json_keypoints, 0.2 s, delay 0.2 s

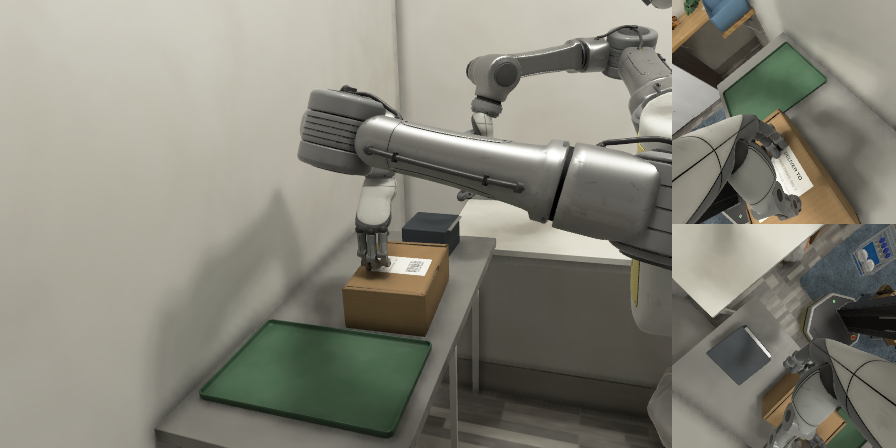R 559 -309 218, 76 34 -56, -57 -5 -82, 104, tips 9 -10 133, 25 113 135, 7 112 135, -12 113 131. L 625 -80 125, 5 -45 -89, 13 -88 45, 67, tips 12 -12 134, 25 -100 135, 7 -90 135, -11 -91 131. Base. Camera 153 867 565, 48 -81 -34, -87 -48 -9
{"right": {"points": [467.3, -349.0, 284.7, 594.0, -305.3, 268.5, 523.1, -312.1, 167.4], "thumb": [8.7, -10.3, 133.0], "index": [24.9, 112.7, 134.8], "middle": [6.6, 112.4, 135.3], "ring": [-11.5, 113.1, 131.5]}, "left": {"points": [618.6, -26.4, 232.6, 630.1, -118.7, 145.1, 619.1, -41.3, 105.8], "thumb": [12.2, -11.8, 133.7], "index": [25.0, -100.3, 134.8], "middle": [6.8, -90.5, 135.1], "ring": [-11.2, -91.0, 131.4]}, "base": [0.0, 0.0, 0.000]}

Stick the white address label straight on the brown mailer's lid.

{"right": {"points": [466.8, -348.5, 284.7, 593.6, -304.9, 268.8, 522.9, -311.7, 167.5], "thumb": [9.1, -10.3, 133.0], "index": [24.8, 112.0, 135.4], "middle": [6.6, 112.6, 135.3], "ring": [-11.5, 113.3, 131.4]}, "left": {"points": [600.9, 30.9, 277.7, 613.9, -74.3, 197.0, 599.4, 27.8, 144.5], "thumb": [9.1, 5.9, 133.7], "index": [25.1, -108.3, 135.0], "middle": [6.8, -108.6, 135.2], "ring": [-11.3, -109.1, 131.5]}}
